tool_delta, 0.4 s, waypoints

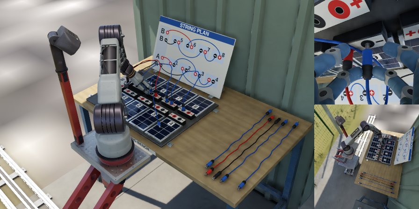R -128 1179 1828, 56 81 18, -35 3 94, 43, tips 18 -29 147, 18 30 147, -18 15 145, -18 -13 144. Camera 1267, -3 58 81, 100 6 0

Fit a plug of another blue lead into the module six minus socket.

R498500499500501500499t500500500i500500500m500482492r500518492
